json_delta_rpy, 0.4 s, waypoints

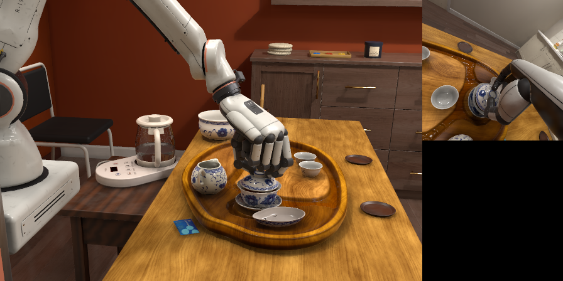R 226 -522 102, 1 0 -100, -44 -90 0, 10, tips 24 42 155, 25 85 157, 9 62 94, -14 60 84, -31 58 76. Camera -830 -568 517, 94 14 -30, 15 -99 1

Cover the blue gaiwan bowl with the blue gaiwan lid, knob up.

{"arm": {"position": {"x": 0.2, "y": -0.1, "z": -8.4}, "grip": 0.00, "thumb": {"thumb_x": 0.3, "thumb_y": 3.4, "thumb_z": -1.2}, "index": {"index_x": 0.1, "index_y": -3.4, "index_z": -1.4}, "middle": {"middle_x": 0.0, "middle_y": 0.1, "middle_z": 0.0}, "ring": {"ring_x": -0.1, "ring_y": 0.0, "ring_z": 0.1}, "little": {"little_x": 0.9, "little_y": -0.7, "little_z": 0.8}}}
